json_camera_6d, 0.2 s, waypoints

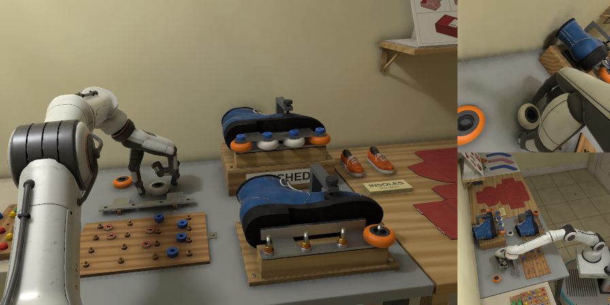R -204 92 1101, 5 93 37, 85 -23 47, 51, tips 21 17 177, 21 116 178, 9 62 105, -14 57 94, -31 56 85. Base. Camera 516, -5 -92 -38
{"arm": {"position": [-0.204, 0.092, 1.101], "rotation": [-0.526, -0.295, 0.798, 0.849, -0.234, 0.473], "gripper": 0.051, "thumb": [0.021, 0.017, 0.177], "index": [0.021, 0.116, 0.178], "middle": [0.009, 0.062, 0.105], "ring": [-0.014, 0.057, 0.094], "little": [-0.031, 0.056, 0.085]}, "base": [0.000, 0.000, 0.000]}

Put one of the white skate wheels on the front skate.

{"arm": {"position": [-0.204, 0.097, 1.103], "rotation": [-0.526, -0.296, 0.797, 0.849, -0.235, 0.473], "gripper": 0.051, "thumb": [0.021, 0.016, 0.177], "index": [0.021, 0.116, 0.178], "middle": [0.009, 0.062, 0.105], "ring": [-0.014, 0.057, 0.094], "little": [-0.030, 0.056, 0.085]}, "base": [0.000, 0.000, 0.000]}
